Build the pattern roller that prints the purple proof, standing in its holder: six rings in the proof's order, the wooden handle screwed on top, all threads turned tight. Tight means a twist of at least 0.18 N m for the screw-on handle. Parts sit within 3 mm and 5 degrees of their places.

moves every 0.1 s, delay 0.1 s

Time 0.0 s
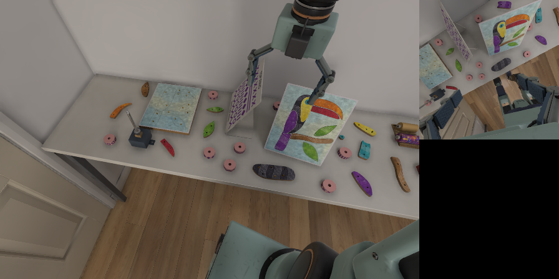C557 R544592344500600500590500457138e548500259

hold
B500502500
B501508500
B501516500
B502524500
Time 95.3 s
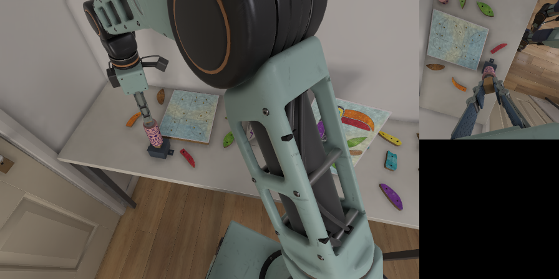C557 R452622355499600500539500408023e507521292

R500501500500522500500
hold
hold
R501500500500497500500
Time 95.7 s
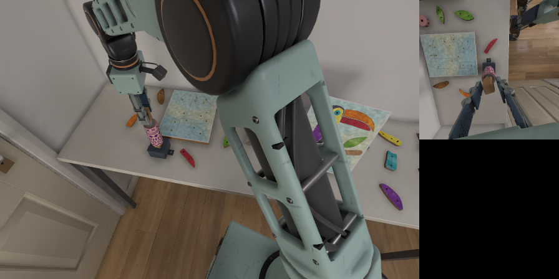C557 R452623354499600501503501400039e505521291

R501500500500485500500
R500500500500470500500
R499500500500457500500
R500500500500449500500
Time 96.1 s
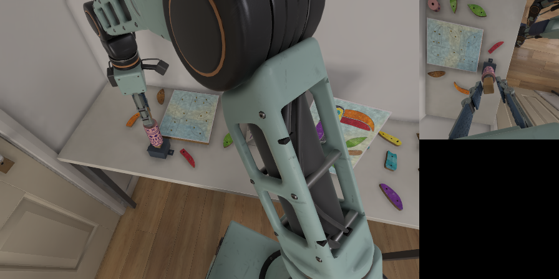C557 R452623354499600500534500406039e506521292

R500500500500445500500
R500500500500445500500
R500500500500445500500
R500499501500446500500
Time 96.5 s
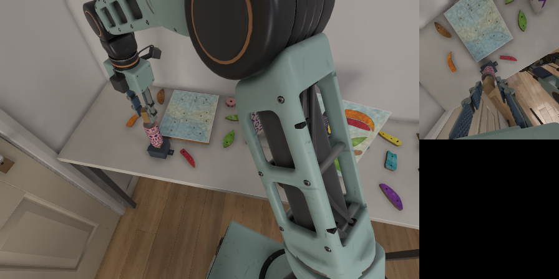C557 R452623354500600500588500452039e510522295

R500499501500445500500
R500500500500444500500
R500500500500446500500e512505511
R500500500500445500500
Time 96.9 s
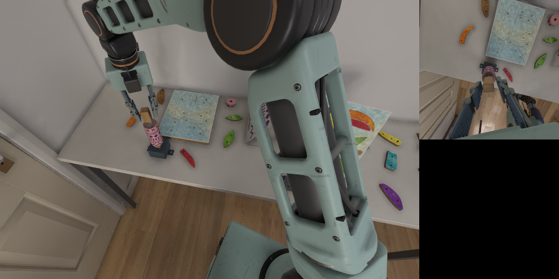C557 R452623354500600499595500532039e514524299

R500500500500445500500
R500500500500444500500
R500500500500446500500
R500500500500446500500
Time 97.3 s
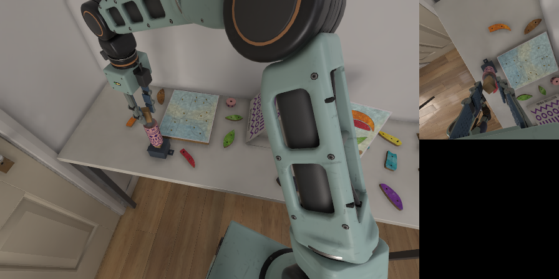C557 R452622355501600500530500595039e518526304

R500501500500445500500
R500500500500445501500
R500500500500445500500
R501500500501446500500
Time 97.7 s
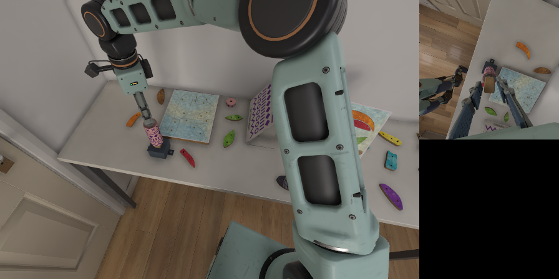C557 R452623354500600500458500591039e522528308

R500500500500446500500
R500500500500446500500e510511512
R500500501500453500500
R500500500500464500500
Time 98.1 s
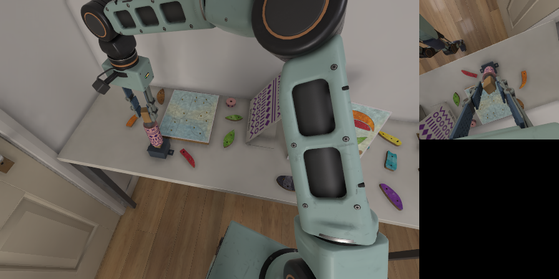C557 R452623354500600500403500523039e526532312

R500500499500479500500
hold
R500500500500499500500
hold
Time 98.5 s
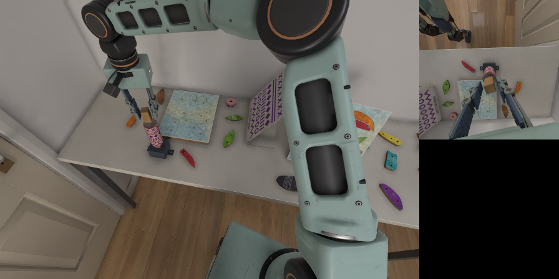C557 R452623354500600500400500497039e528534314

R500500500500500500477
hold
hold
hold
hold
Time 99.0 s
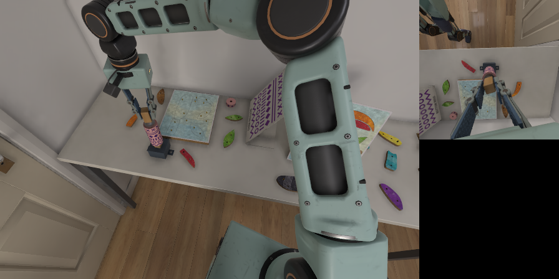C557 R452623354500600500400500496028e528534314

hold
R500500500500503500500
R500500500500515500500
R500500500500530500500
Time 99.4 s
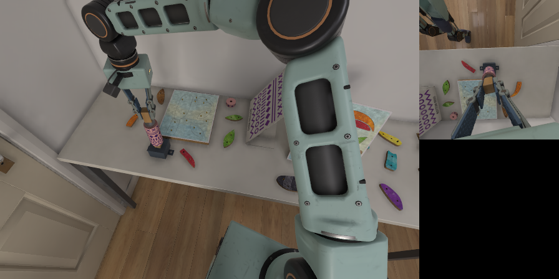C557 R452623354500600500400500498023e528534314

R500500500500543500500
R500500500500551500500
R500500500500555500500
R500500500500555500500
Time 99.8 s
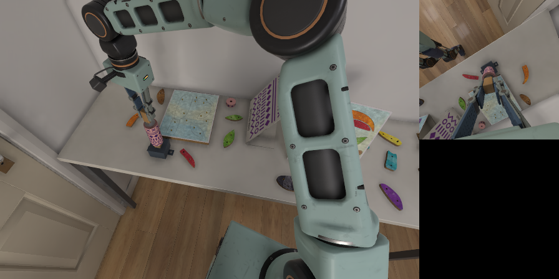C557 R452623354500600500416500554023e525531311

R500501500500555500500e492494492
R500501500500555499500
R500501500500555499500
R500501500500555500500
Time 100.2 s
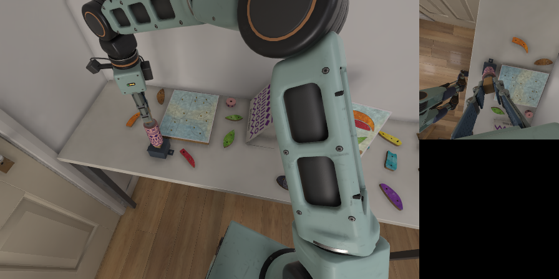C557 R452623354500600500484500599023e521528307

R500501500500555500500
R500501500500556500500
R500501500499556500500
R500501500499554500500
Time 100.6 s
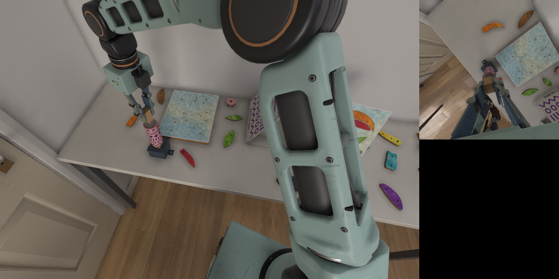C557 R452623355500600500554500584023e517525302

R500501499500555499500
R500501499500555499500
R500501500500556500500
R500501500499556500500
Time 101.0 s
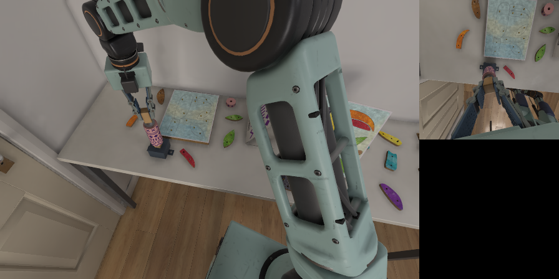C557 R452623354500600500600500507023e513523298

R500501500499554500500
R500501500500554499500
R500501499500555499500e492499493
R500501500500554500500
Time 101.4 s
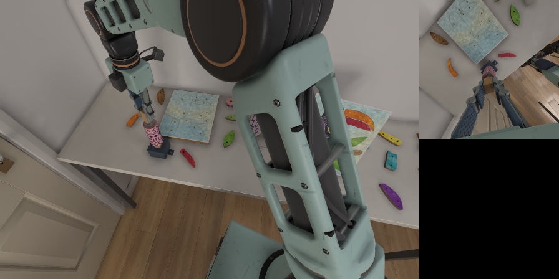C557 R452623355499600500579501439023e508522294

R500501500500548500500
R500501500500538500516
R500501500500521500500
hold
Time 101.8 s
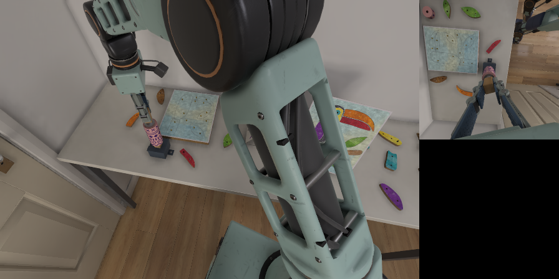C557 R452623354499600500510501400025e506521291

R500500500500501499500
R499500500500497499500
R499500500500485500500
R500500500500470500500
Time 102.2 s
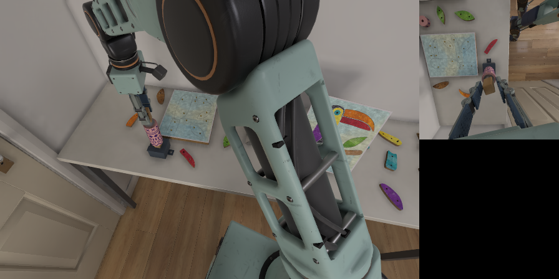C557 R452623354500600500504500400039e505522291

R501500500500457500500
R500500500500449500500
R500500500500447500500
R500499500500445500500
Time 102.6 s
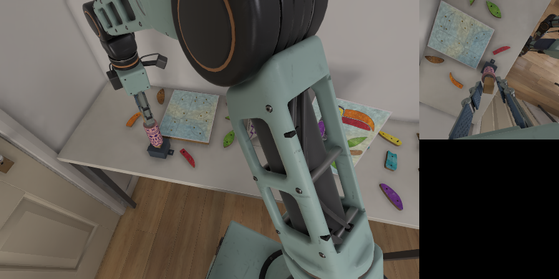C557 R452623354500600500552500414039e508522294

R500499500500445500500
R500500500500445500500
R500500500500445500500
R500500500500445500500
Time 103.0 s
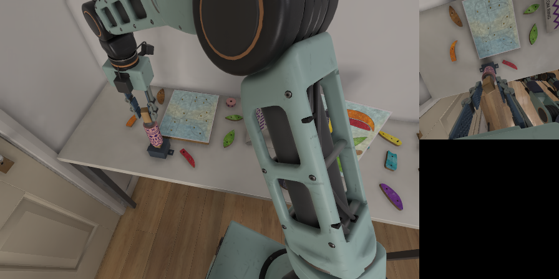C557 R452623354500600500600500491039e512523297

R500500500500445500500
R500500500500446500500
R500500500500446500500
R500500500500445500500
